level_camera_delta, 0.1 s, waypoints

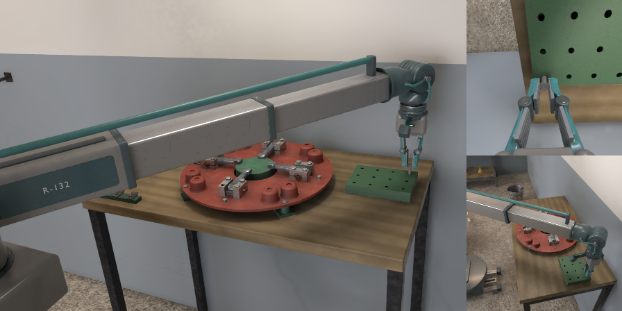R 405 585 1177, 0 100 0, -89 0 45, 12. Camera 1468, -4 41 91, 100 9 0

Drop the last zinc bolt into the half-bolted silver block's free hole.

R496460500500500500488
